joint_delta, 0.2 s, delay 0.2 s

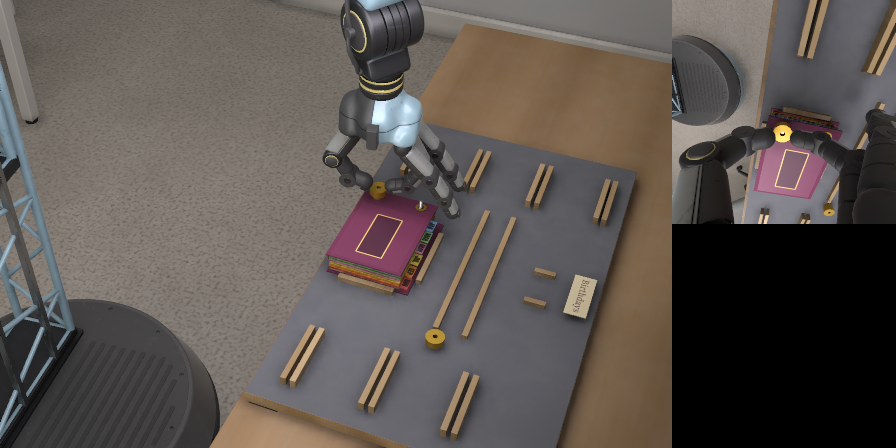R joints -13 69 -4 107 55 6 -46, 611 96 74, 1 1 -100, 100 6 1, 17, tips 0 -23 158, 30 111 168, 0 18 160, -30 111 168. Torso joints 851. Camera 867 -978 1002, -21 71 -67, 96 28 -1

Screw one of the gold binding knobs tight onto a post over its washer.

R498500498499503503504501t500499500i500500500m500501500r500500500
